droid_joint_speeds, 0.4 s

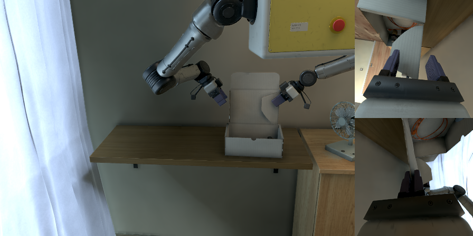R joints 51 41 -98 105 59 -19 -11, 403 -55 202, 16 74 -65, -98 20 0, 7. L joints 25 41 -45 96 81 -73 -72, 438 185 213, -13 -59 -80, 98 -21 0, 62. Torso joints 591. Base. Camera -1088 414 683, 94 -1 -34, -2 -100 -4

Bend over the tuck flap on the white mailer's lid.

[0.00, 0.00, 0.00, 0.00, 0.00, 0.00, 0.00, 1.00, 0.49, 0.02, -0.16, 0.18, -0.28, -0.60, 0.51, 0.34, 0.000, 0.000, 0.000, 0.000]
